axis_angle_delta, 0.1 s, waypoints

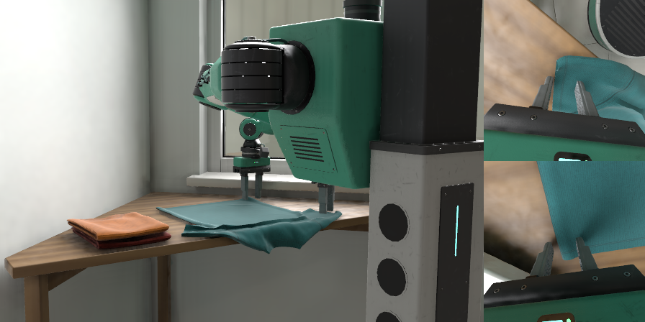R 700 -189 22, -1 0 -100, 1 100 0, 37. L 423 -251 21, -1 1 -100, -42 91 1, 37. Base. Camera -809 863 347, 82 -55 -12, -56 -83 1

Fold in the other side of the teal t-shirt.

right position: 0.0 0.0 -0.1; rotation: -0.06 -0.48 0.87 0.6
left position: 0.0 0.0 -0.3; rotation: -0.82 -0.55 -0.17 0.1
base: 0.0 0.1 0.0
